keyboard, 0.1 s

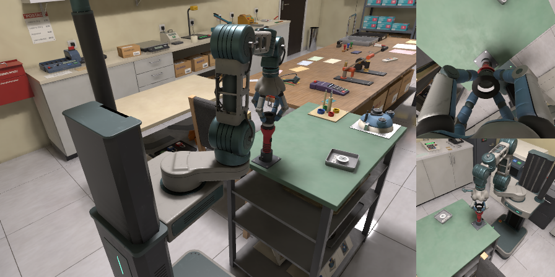R 210 475 996, 1 100 0, -68 1 -73, 51, tips 0 -35 156, 36 0 157, 0 36 157, -35 0 157. Base. Camera 690, -3 49 87, 100 6 0

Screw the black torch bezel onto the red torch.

> x14
